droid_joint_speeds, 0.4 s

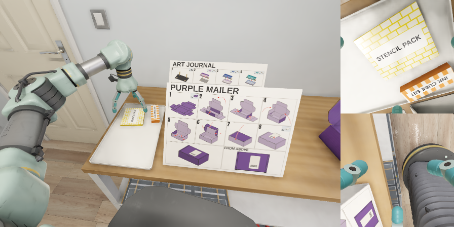R joints 106 77 -80 124 160 -139 -49, 340 -389 150, 0 -1 -100, -88 47 0, 85, tips 0 -51 147, 44 25 147, -44 26 146. L joints 91 47 -79 78 133 -127 -86, 563 349 87, 0 1 -100, 95 31 0, 142, tips 0 81 146, 70 -40 147, -70 -41 146. Torso joints 232. Base. Head 16 40. Camera 107 23 477, 73 21 -64, 28 -96 0

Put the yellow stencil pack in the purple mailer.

[0.00, 0.00, 0.00, 0.00, 0.00, 0.00, 0.00, 0.39, 0.000, 0.000, 0.000, 0.000, 0.000, 0.000, 0.000, 0.000, 0.000, -0.29, 0.01, 0.10, 0.00, -0.31, 0.23, -0.16, 0.00, 0.000, 0.000, 0.000, 0.000, 0.000, 0.000, 0.000, 0.000, 0.000, 0.000, 0.000, 0.000, 0.000, 0.00, 0.00]
